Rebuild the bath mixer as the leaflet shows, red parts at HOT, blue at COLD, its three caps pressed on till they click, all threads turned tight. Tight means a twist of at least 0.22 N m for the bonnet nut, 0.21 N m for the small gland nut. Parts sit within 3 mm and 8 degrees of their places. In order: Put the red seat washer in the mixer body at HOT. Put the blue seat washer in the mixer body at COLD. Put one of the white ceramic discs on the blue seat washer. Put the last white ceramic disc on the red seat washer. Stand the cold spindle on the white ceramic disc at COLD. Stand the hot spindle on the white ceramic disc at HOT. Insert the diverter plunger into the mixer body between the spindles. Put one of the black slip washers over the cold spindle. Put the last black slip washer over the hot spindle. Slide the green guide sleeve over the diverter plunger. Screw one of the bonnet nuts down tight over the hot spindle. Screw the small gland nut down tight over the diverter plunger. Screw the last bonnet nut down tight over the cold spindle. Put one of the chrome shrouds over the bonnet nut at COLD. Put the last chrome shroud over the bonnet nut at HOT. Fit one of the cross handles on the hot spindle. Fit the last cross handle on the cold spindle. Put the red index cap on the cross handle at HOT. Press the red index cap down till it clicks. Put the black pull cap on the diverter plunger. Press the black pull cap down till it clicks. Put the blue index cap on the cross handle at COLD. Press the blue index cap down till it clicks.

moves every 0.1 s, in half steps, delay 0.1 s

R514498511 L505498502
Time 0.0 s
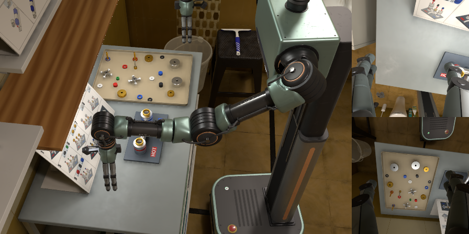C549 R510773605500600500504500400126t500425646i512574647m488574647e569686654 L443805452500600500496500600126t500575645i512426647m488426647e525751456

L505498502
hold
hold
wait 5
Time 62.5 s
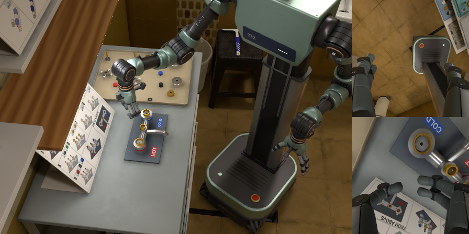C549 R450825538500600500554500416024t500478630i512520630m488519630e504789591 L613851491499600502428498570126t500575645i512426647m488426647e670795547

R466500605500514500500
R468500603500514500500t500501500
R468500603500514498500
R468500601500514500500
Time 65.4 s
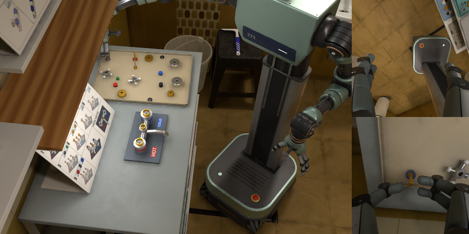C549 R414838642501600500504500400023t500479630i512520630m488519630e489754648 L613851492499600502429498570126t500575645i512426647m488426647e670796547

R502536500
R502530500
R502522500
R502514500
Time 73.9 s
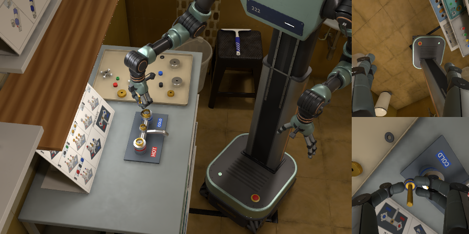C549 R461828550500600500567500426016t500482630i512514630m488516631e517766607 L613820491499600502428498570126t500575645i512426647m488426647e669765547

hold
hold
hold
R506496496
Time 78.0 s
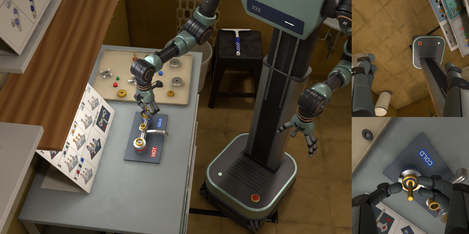C549 R468827540500600500567500426025t500478630i512518630m488521630e522768598 L613819491499600502428498570126t500575645i512426647m488426647e669764547

R494442523500502500500t500501499
R480456548500508500500
R469486567500514500500
R468522575500518500500
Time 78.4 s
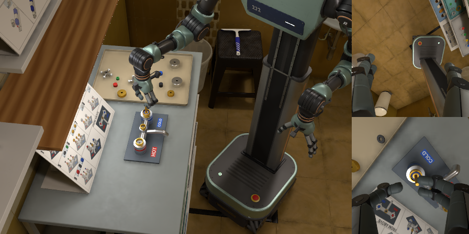C549 R465818547499600500564501423024t500479629i512519630m488520630e517766608 L614819491499600502429498570126t500575645i512426647m488426647e670764547

R473542564500520500500
R480550550500522500500
R488544531500520500500
R495532516500516500500
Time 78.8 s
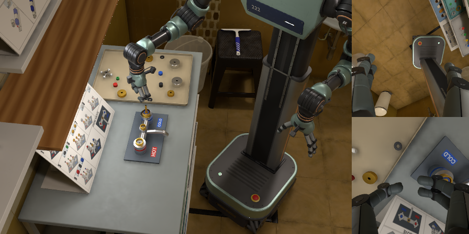C549 R459827559500600501552501415024t500479629i512519630m488520630e515764616 L613819492499600502428498570126t500575645i512426647m488426647e669764547

R499518508500512500500
R502508504
hold
hold
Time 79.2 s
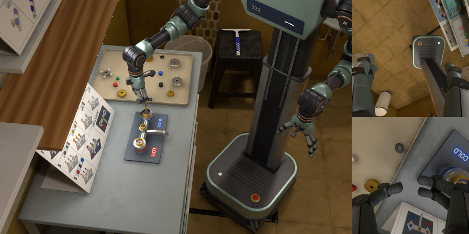C549 R458831561500600501546500411024t500479629i512519630m488520630e515764616 L613819491499600502429498570126t500575645i512426647m488426647e669764547

R502496500
hold
hold
R502496498
hold
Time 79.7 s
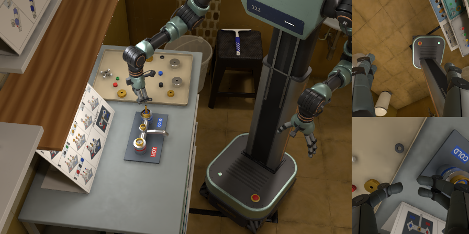C549 R459830560500600501546501411024t500479629i512519630m488520630e515764616 L613819491499600502429498570126t500575645i512426647m488426647e669764547

hold
hold
B502502496
B508509483
B517518465
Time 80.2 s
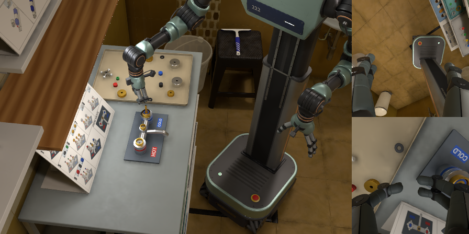C549 R458830561500600500545500411024t500479629i512519630m488520630e516764616 L613819491499600502429498571126t500575645i512426647m488426647e669764544

B525526449
B530531439
B530532437
B528530441
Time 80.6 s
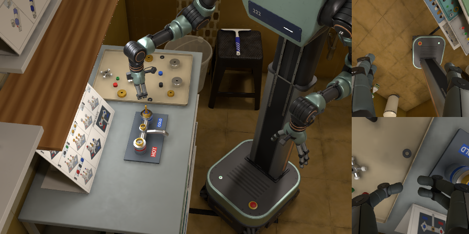C549 R459830568500600500533500406024t500479629i512519630m488520630e522764614 L602819478499600502439498579126t500575645i512426647m488426647e666764524

B523524452
R501500510498500501500 B516516467
R502498510 B506507485
hold
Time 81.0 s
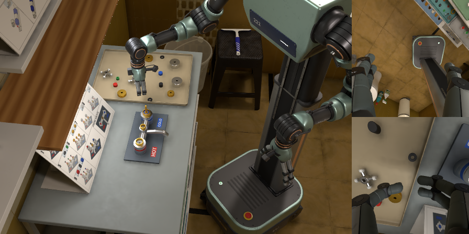C549 R460830573500600501518501402024t500479629i512519630m488520630e530764612 L588820462500600502452498588126t500575645i512426647m488426647e658764500

hold
hold
hold
hold
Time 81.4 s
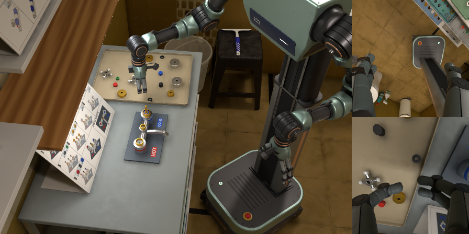C549 R460830576500600500518500402024t500479629i512519630m488520630e530764612 L589819465500600502452498588126t500575645i512426647m488426647e658764501

hold
hold
hold
hold
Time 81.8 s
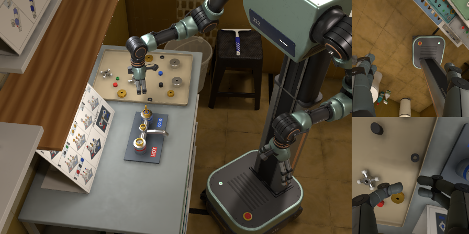C549 R460830574500600500518500402024t500479629i512519630m488520630e530764612 L588820463500600502452498588126t500575645i512426647m488426647e658764501

R500498515500510500500
R497498531500522500500
R494496552500532500500
R491496570498538501500
